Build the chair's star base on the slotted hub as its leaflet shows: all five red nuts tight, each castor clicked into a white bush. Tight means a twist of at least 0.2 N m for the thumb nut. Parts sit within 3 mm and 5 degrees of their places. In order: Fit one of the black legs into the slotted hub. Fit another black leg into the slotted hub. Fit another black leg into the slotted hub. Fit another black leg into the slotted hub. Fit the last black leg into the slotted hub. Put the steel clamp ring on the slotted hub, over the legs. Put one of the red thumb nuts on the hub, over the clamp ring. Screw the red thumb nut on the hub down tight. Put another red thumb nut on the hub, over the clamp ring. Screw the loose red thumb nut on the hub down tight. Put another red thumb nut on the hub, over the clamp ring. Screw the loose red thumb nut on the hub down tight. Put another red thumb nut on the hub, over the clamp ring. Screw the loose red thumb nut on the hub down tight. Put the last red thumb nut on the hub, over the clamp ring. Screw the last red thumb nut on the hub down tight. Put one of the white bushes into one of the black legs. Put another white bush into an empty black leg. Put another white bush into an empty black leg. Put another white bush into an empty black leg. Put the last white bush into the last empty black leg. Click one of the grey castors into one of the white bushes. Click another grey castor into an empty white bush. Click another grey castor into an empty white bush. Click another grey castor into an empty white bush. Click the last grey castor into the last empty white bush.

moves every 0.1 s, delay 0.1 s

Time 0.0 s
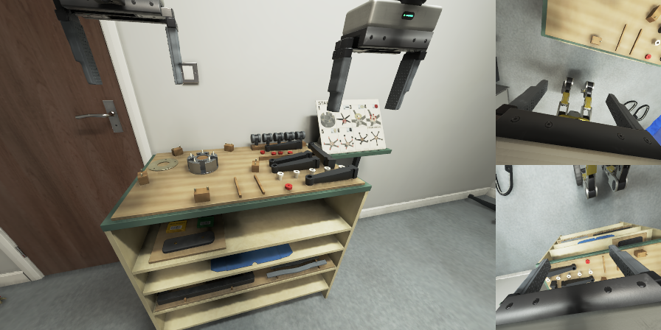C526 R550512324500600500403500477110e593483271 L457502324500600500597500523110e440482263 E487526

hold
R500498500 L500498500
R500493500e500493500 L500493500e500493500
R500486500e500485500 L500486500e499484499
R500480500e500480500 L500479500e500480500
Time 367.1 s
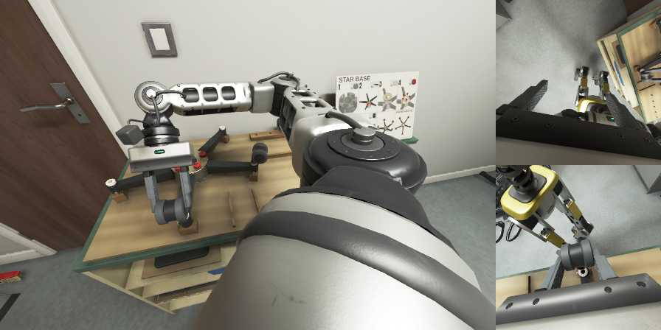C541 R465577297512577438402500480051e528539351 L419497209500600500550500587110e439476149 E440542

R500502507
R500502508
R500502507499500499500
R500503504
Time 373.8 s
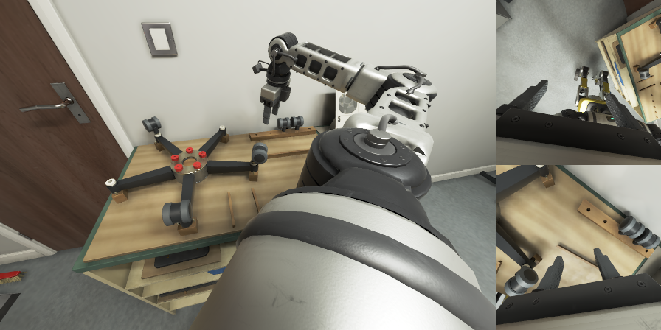C541 R527573393495598521561486578057e580534332 L419497209500600500550500587110e439476149 E440542

R533521550511532512500e505503495 Le500500501
R531522548510529513500e502502498
R529522545509526513500e499503501 Le500499500
R526521539508522511500e496504503
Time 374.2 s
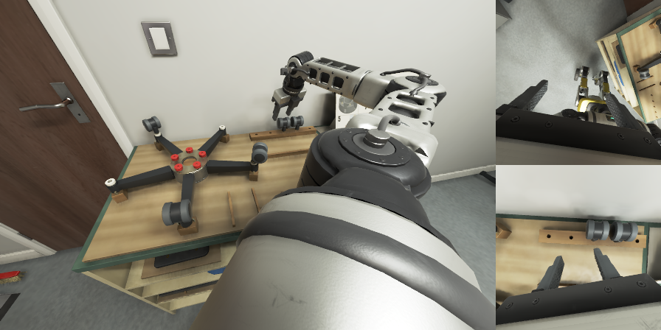C541 R543583416491591540593493536057e582535330 L419496209500600500550500587110e439476149 E440542

R518515529507515508500
R510509518504509505500
R504504509502504503500
hold
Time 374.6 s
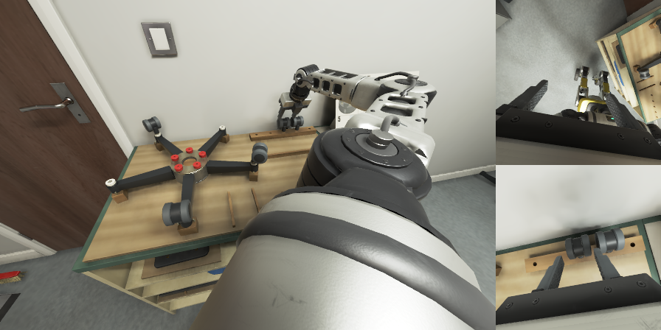C541 R548588424490588547598500520057e581536331 L419497209500600500550500587110e439476149 E440542

hold
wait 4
R500501499
R500503498500500499500
R499504498499500499500
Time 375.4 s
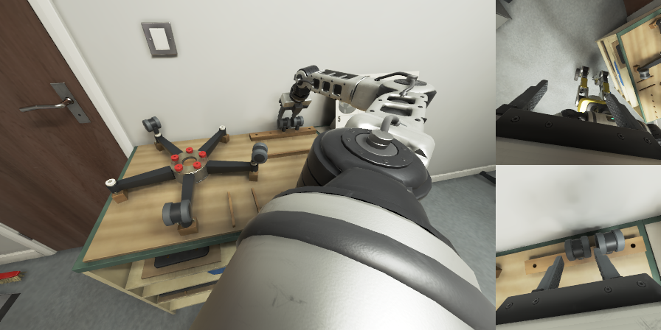C541 R548588424490587547598500520057e581536331 L419497209500600500550500587110e439476149 E440542

R499505500
R500505502
R500505503
R499505502
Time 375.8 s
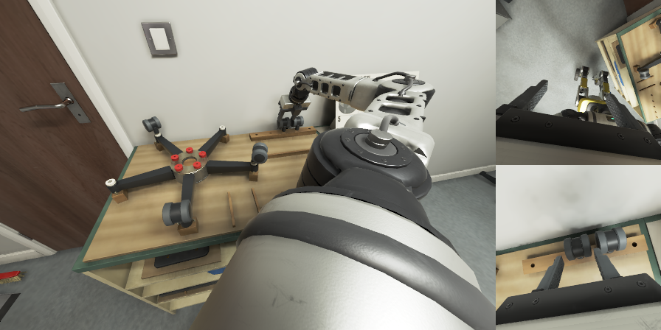C541 R548590424491588547598500520057e580536332 L419497209500600500550500587110e439476149 E440542

R499505502
R500504503
R500505503
R499505503
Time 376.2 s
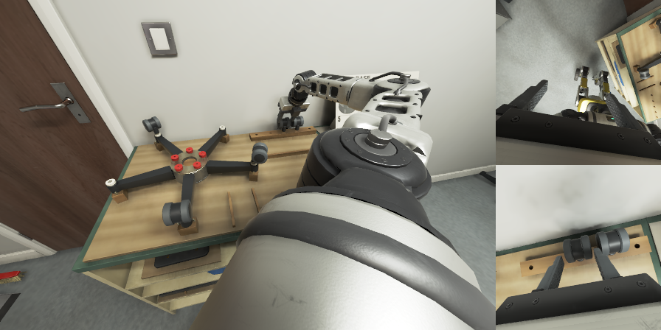C541 R548592426491588547598500520057e579536333 L419497209500600500550500587110e439476149 E440542

R499505502
R499505502
R500505503
R500505503
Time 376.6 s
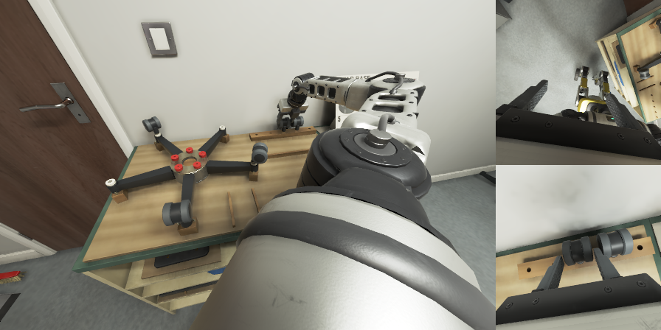C541 R548594427491588547598500520057e578536334 L419497209500600500550500587110e439476149 E440542

R500505502
R499505502
R499504503
R499503502
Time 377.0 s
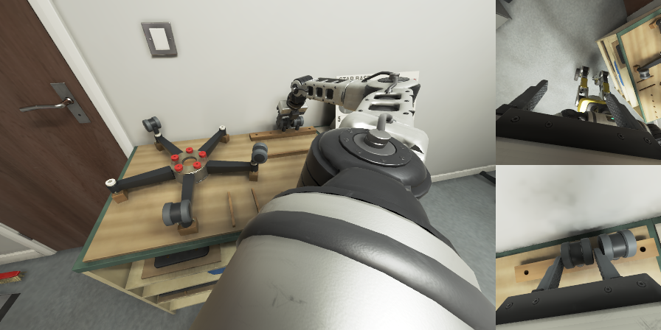C541 R548597428491588547598500520057e577536335 L419497209500600500550500587110e439476149 E440542

hold
hold
R500499500500500500460
R500499500500500500460
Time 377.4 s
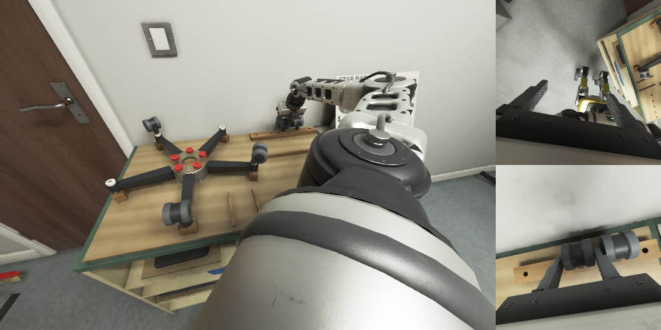C541 R547597428491588547598500520057e576536336 L419497209500600500550500587110e439476149 E440542

R500500500500500500460
R500500500500500500490
R500500500500500500490
R500500500500500500490
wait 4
R500490500
R498480499
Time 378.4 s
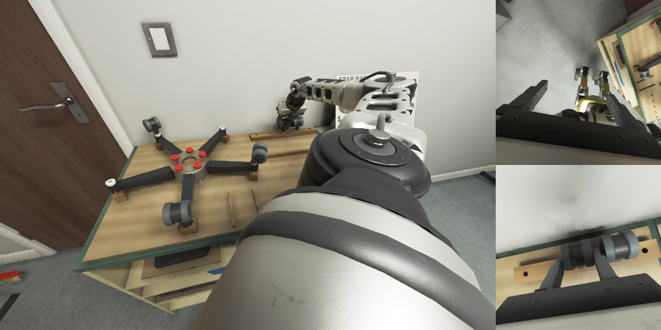C541 R547596428491588546598500520051e576536335 L419497209500600500550500587110e439476149 E440542

R490471494500498499500
R478466486498495498500
R467465479497492498500
R459468474497489497500e497501501
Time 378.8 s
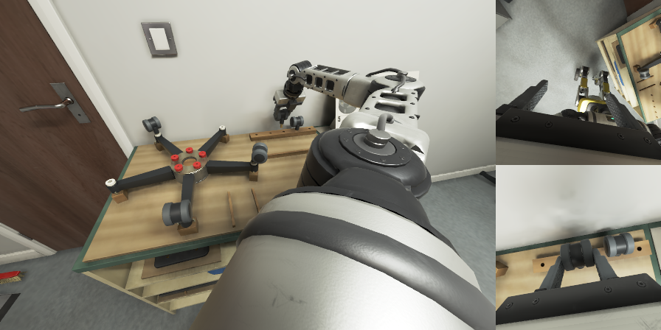C541 R539582423490589544596498527051e577535334 L419497209500600500550500587110e439476149 E440542

R455470471497488497500e495501504
R454471469496487497500e491500507
R452475468495485497500
R450479467495484497500
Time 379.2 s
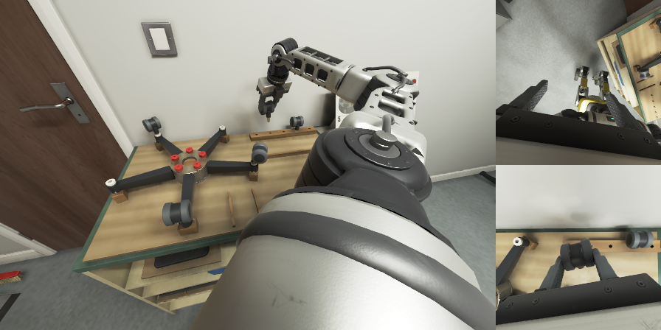C541 R519569410486592537589495546051e574535337 L419497209500600500550500587110e439476149 E440542

R448484466496482498500
R448487466496481498500
R448490466495480498500
R448493465495478499500
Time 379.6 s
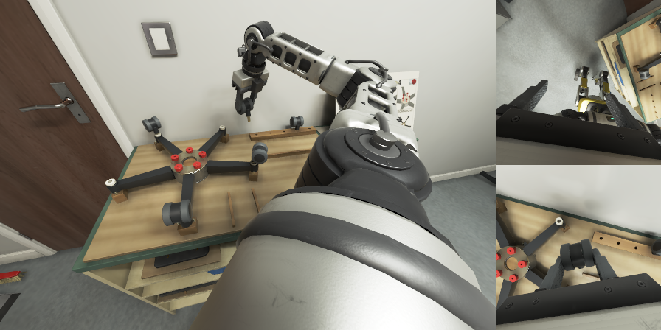C541 R496563395480595526572496569051e565533343 L419496209500600500550500587110e439476149 E440542

R448495464496478499500
R448497464496478500500
R447498465497477501500e469495510
R447499465497476502500e468494509
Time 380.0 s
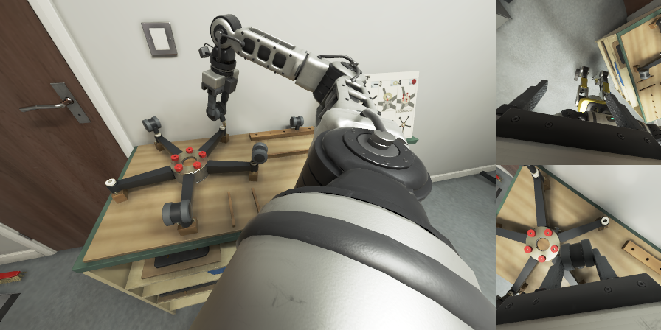C541 R473562379474596513544500590051e552531348 L419496209500600500550500587110e439476149 E440542

R448501465497477503500e466495508
R448503465498478503500e466496506
R448504465499478504500
R448505465499479505500
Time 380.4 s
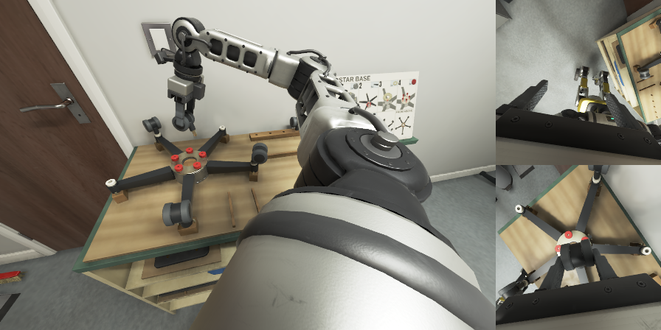C541 R450563364468595500511504599051e536530351 L419497209500600500550500587110e439476149 E440542

R449508466499481505500
R449509466499481505500
R449510466499482506500
R449512466500483506500
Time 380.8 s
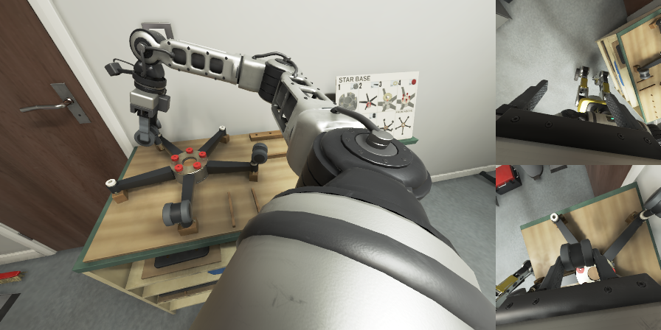C541 R427567349463592488481505598051e518532351 L419497209500600500550500587110e439476149 E440542

R450514466500484506500
R451515467500485506500
R453516469500487506500e460507485
R457515472501489506500e466505484
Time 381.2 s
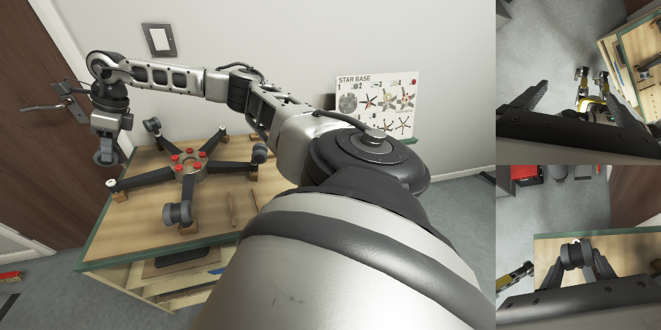C541 R405574334459589479459503591051e499535345 L419497209500600500550500587110e439476149 E440542

R468512479501492505500
R479509487500495503500
R490504494
hold
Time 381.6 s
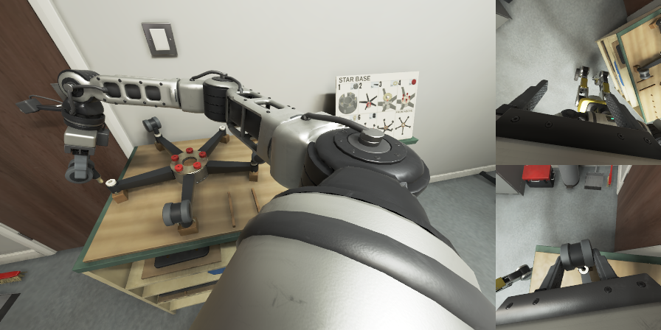C541 R395578327457587475451501587051e490537340 L419497209500600500550500587110e439476149 E440542

hold
hold
R500500501
hold
R500500500
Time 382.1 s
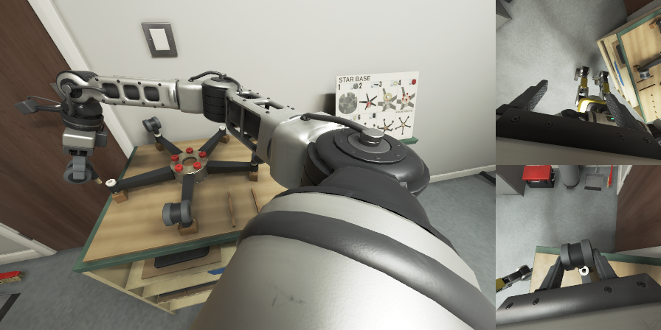C541 R395578327457587475451500587051e491537340 L419497209500600500550500587110e439476149 E440542

hold
hold
R505499502500499501500
R510499505
R511499506
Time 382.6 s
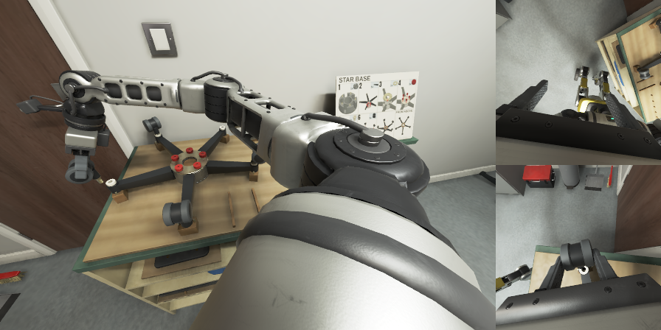C541 R397578328456587475450500587051e493537342 L420497209500600500550500587110e440476149 E440542

R510500505
R506502503
R502503502
R500504500
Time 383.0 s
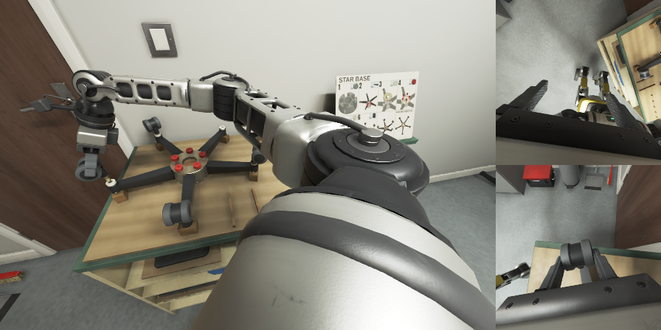C541 R400579330457587475450500587051e496538343 L419497209500600500550500587110e439476149 E440542

R500505500
R500505500
R500504500
hold
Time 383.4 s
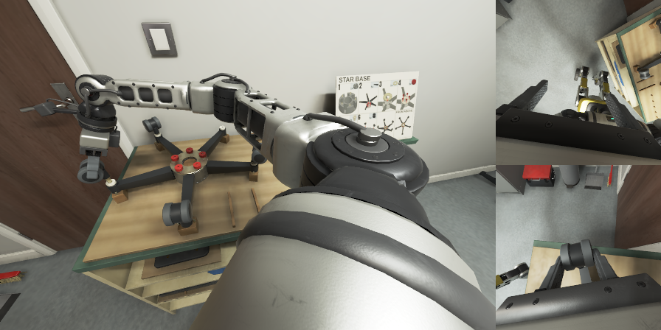C541 R400581330457587475450500587051e496539343 L419497209500600500550500587110e439476149 E440542

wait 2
R500501500
R500504500
R500506500
R500506500
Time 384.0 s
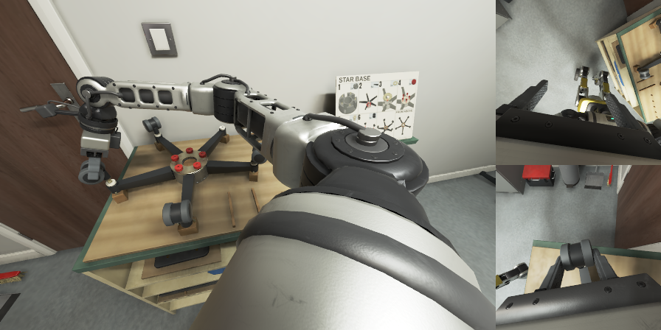C541 R400582330457587475450500587051e496539343 L419497209500600500550500587110e439476149 E440542

R500505500
R500505500
R500505500
R500506500
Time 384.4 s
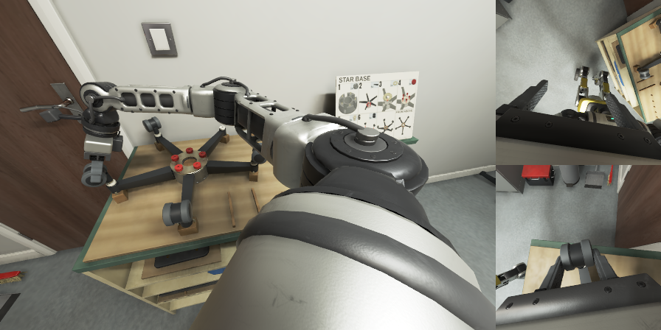C541 R400584330456586475450500587051e496540343 L420497209500600500550500587110e439476149 E440542

R500508500
R500511500
R500513500
R500516500
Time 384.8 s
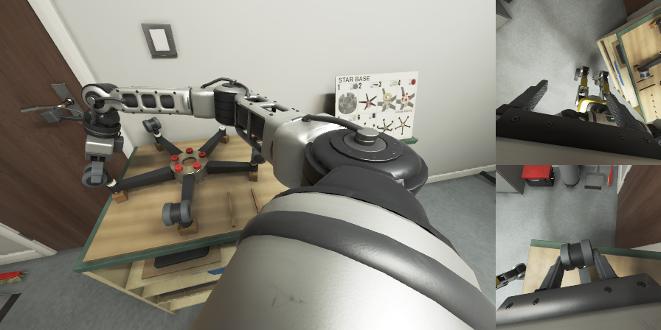C541 R400584330456586475450500587051e496541343 L420497209500600500550500587110e439476149 E440542

R500518500
R500520500
R500522500
R499502501500500499500
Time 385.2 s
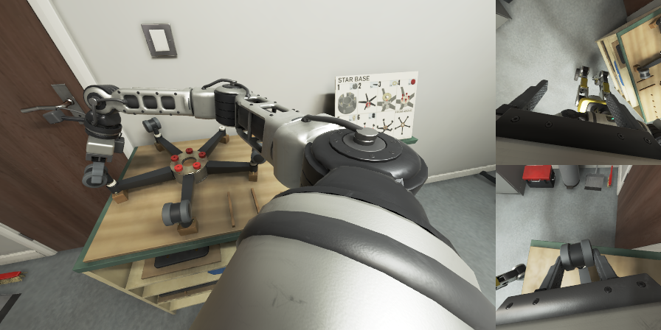C541 R399585330455585474450500587051e496541344 L420497209500600500550500587110e439476149 E440542

hold
hold
hold
hold
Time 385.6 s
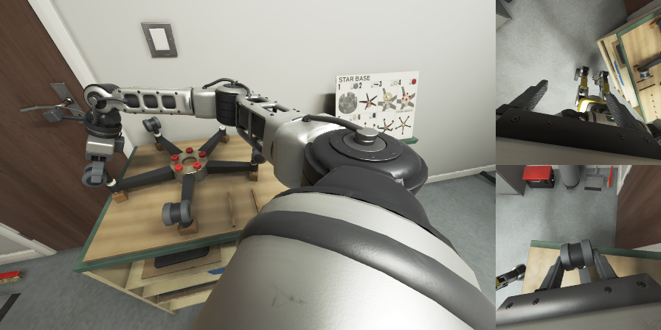C541 R400584330455586474451500587051e496541343 L419497209500600500550500587110e439476149 E440542

hold
R500500499501500498500
R500499499
hold
R500498499501499499500
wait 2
R500500500500500500500
hold
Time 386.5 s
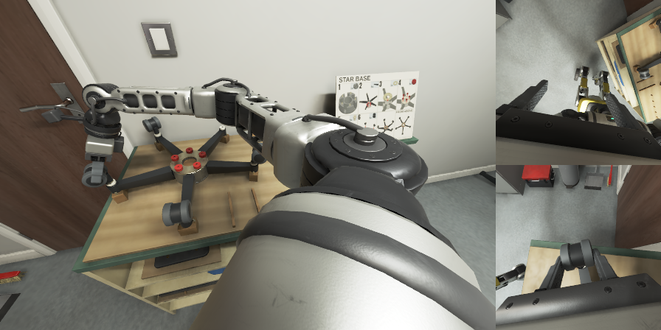C541 R400584330455586475451500587051e497541343 L420497209500600500550500587110e439476149 E440542

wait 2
R500500500500500500513
hold
R500500500
hold
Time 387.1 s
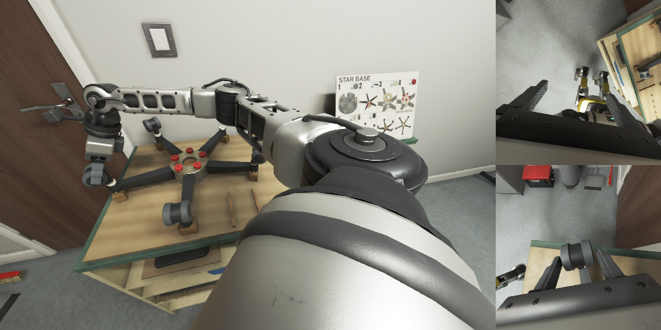C541 R400584330455586475451500587064e497541343 L419497209500600500550500587110e439476149 E440542

R500497500
R500488500501499499500
R503478501501500498500
R508471505500502498500
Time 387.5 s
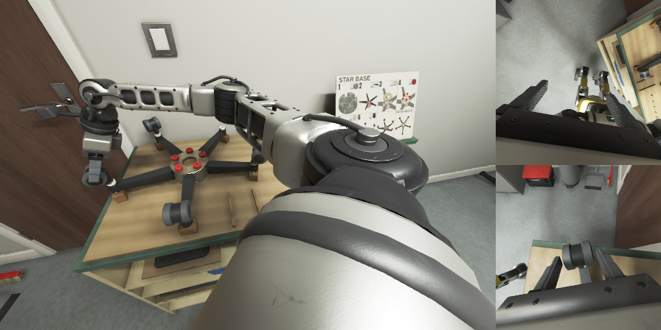C541 R400579330457587475450500587064e496538343 L419497209500600500550500587110e439476149 E440542

R519474511500505498500
R535485522499509496500
R547496529499512494493
R552500531499513494500
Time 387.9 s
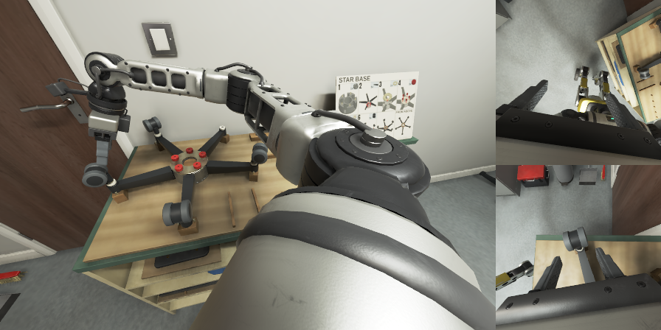C541 R414572339459589480462503592057e508534348 L420497209500600500550500587110e439476149 E440542

R552501531499514494500
R551500531499514494500
R551500532499515494500
R552500532500516495500
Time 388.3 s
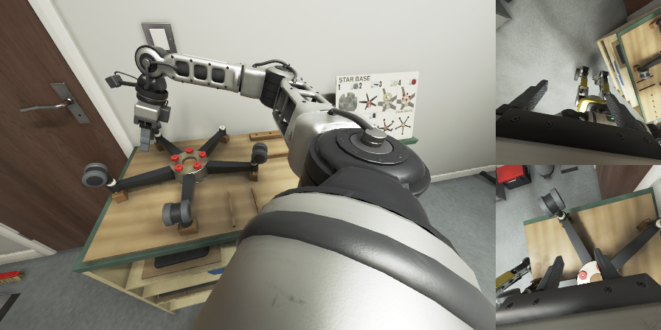C541 R437572352463592488483507598057e528534352 L419497209500600500550500587110e439476149 E440542

R552500532500517495500
R552500531500518494500
R551500531500518495500
R551500532500519495500
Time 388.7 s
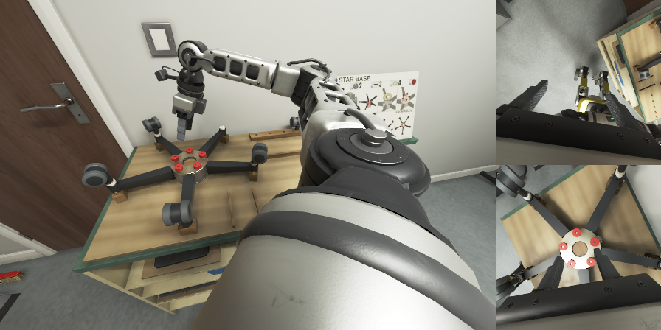C541 R460572366467594497511507599057e547534350 L419497209500600500550500587110e439476149 E440542

R552500532500520495500
R552500532501521496500
R552500532502521497500
R552501532502521497500
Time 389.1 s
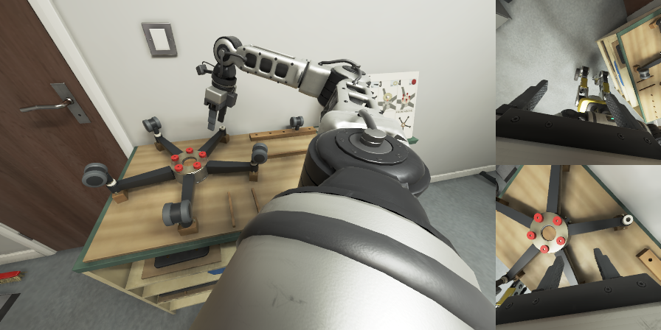C541 R483572380473596508541504591057e561533345 L419497209500600500550500587110e439476149 E440542

R552502532502520498500
R551503532503520499500
R551505532503519499500e521503487 Le500500500
R551507531503518499500
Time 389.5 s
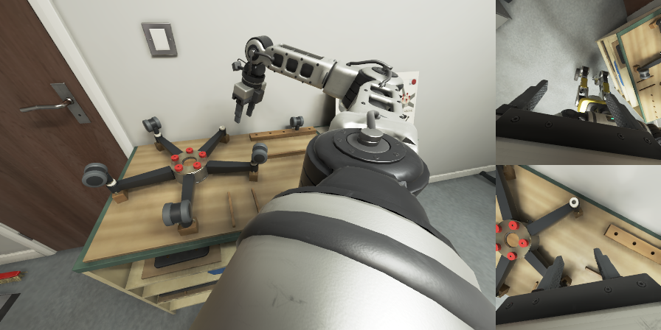C541 R506573394479596518567500574057e572533339 L419497209500600500550500587110e439476149 E440542

R551508531503518500500
R551509531503518500500
R551510531503517501500
R550511531503516501500
